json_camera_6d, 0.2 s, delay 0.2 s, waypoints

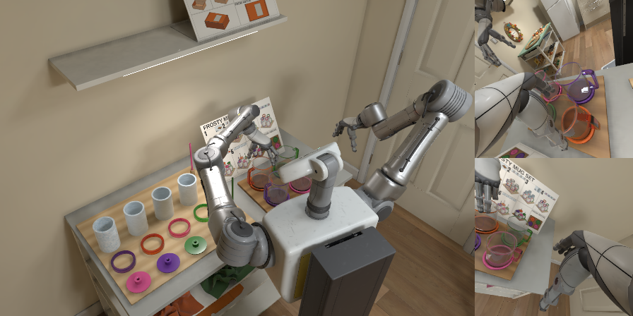R 463 -71 1721, -1 77 64, -42 -58 69, 104, tips 9 -10 133, 25 112 135, 7 113 135, -11 113 131. L 107 7 1787, 1 76 65, -95 -19 23, 101, tips 9 7 134, 26 -111 135, 7 -109 135, -11 -43 70. Base. Camera 1320, 1 -76 -64
{"right": {"position": [0.463, -0.071, 1.721], "rotation": [-0.907, 0.265, -0.329, -0.422, -0.585, 0.693], "gripper": 0.104, "thumb": [0.009, -0.010, 0.133], "index": [0.025, 0.112, 0.135], "middle": [0.007, 0.113, 0.135], "ring": [-0.011, 0.113, 0.131]}, "left": {"position": [0.107, 0.007, 1.787], "rotation": [-0.299, 0.621, -0.725, -0.954, -0.189, 0.232], "gripper": 0.101, "thumb": [0.009, 0.007, 0.134], "index": [0.026, -0.111, 0.135], "middle": [0.007, -0.109, 0.135], "ring": [-0.011, -0.043, 0.070]}, "base": [0.000, 0.000, 0.000]}

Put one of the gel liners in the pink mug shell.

{"right": {"position": [0.462, -0.071, 1.720], "rotation": [-0.907, 0.266, -0.328, -0.422, -0.586, 0.692], "gripper": 0.104, "thumb": [0.009, -0.010, 0.133], "index": [0.025, 0.112, 0.135], "middle": [0.007, 0.113, 0.135], "ring": [-0.011, 0.113, 0.131]}, "left": {"position": [-0.005, -0.010, 1.726], "rotation": [-0.201, 0.633, -0.748, -0.980, -0.132, 0.151], "gripper": 0.102, "thumb": [0.009, 0.008, 0.134], "index": [0.026, -0.110, 0.135], "middle": [0.008, -0.109, 0.135], "ring": [-0.011, -0.043, 0.071]}, "base": [0.000, -0.001, 0.000]}
